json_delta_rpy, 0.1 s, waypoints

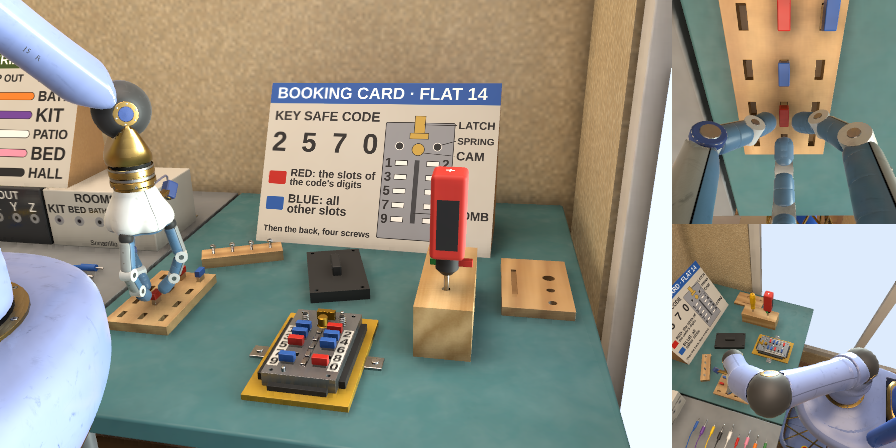R 462 59 805, 0 0 -100, -50 -87 0, 17, tips 0 -17 146, 14 8 146, -15 8 147. Base. Camera -249 -402 1197, 90 23 -36, 24 -97 -4

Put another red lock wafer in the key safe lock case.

{"arm": {"position": {"x": 0.1, "y": 0.1, "z": -8.2}, "thumb": {"thumb_x": 0.0, "thumb_y": -1.0, "thumb_z": 0.2}, "index": {"index_x": 0.0, "index_y": 0.3, "index_z": 0.1}, "middle": {"middle_x": -0.3, "middle_y": 0.1, "middle_z": 0.1}}, "base": {"forward": 0.0, "left": 0.4, "turn_left": 0.0}}
